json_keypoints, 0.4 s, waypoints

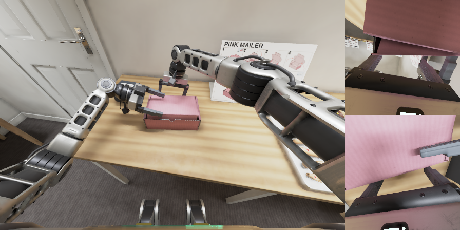R 584 7 863, -1 19 -98, 2 98 19, 110. L 476 50 911, -2 -93 -37, 100 -3 3, 102. Base. Head 0 49. Camera 118 0 1246, 66 0 -75, 0 -100 0
{"right": {"points": [586.0, -16.0, 981.2, 582.7, -57.2, 851.2, 585.8, 70.5, 875.6]}, "left": {"points": [477.8, 161.0, 956.3, 537.1, 48.0, 913.2, 414.8, 51.5, 909.8]}, "base": [0.0, 0.0, 0.000], "head": [0.001, 0.849]}

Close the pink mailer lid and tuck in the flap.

{"right": {"points": [581.5, -12.8, 980.1, 577.0, -53.8, 850.1, 576.9, 73.8, 874.8]}, "left": {"points": [476.9, 163.2, 935.3, 541.3, 51.9, 898.4, 424.0, 52.2, 882.7]}, "head": [0.005, 0.849]}
